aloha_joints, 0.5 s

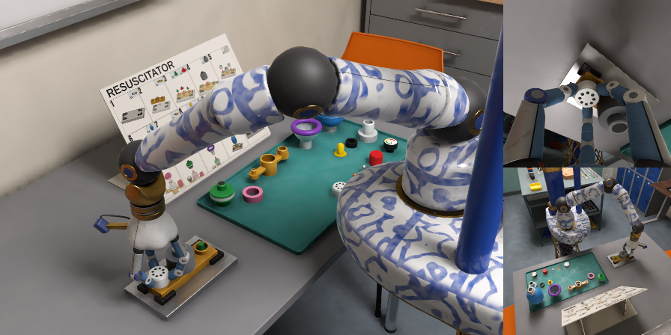R joints -74 62 -44 86 51 53 98, 429 383 56, 0 0 -100, 10 -99 0, 31, tips 0 -24 145, 20 12 145, -20 12 145. Torso joints 522. Base. Camera -248 896 833, 54 -64 -55, -78 -63 -3
[-1.286, 1.088, -0.763, 1.501, 0.884, 0.917, 1.703, 0.22, 0.000, -0.024, 0.145, 0.020, 0.012, 0.145, -0.020, 0.012, 0.145, 0.522, 0.000, 0.000, 0.000]

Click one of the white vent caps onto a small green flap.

[-1.280, 1.107, -0.751, 1.493, 0.893, 0.903, 1.701, 0.11, 0.000, 0.003, 0.130, -0.015, -0.006, 0.120, 0.013, -0.007, 0.121, 0.522, 0.000, 0.000, 0.000]
